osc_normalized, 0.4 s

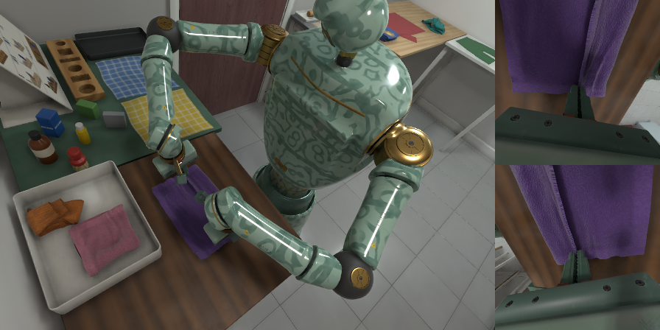R 460 -137 31, -28 -1 -96, 96 -3 -28, 4. L 456 97 32, -24 -2 -97, -97 1 24, 3. Base. Camera 714 263 716, -51 -37 -78, -76 62 21

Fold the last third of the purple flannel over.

[0.012, -0.003, -0.001, 0.000, 0.000, 0.000, 0.94, 0.012, -0.002, -0.001, 0.000, 0.000, 0.000, 0.97, 0.000, 0.000, 0.000]
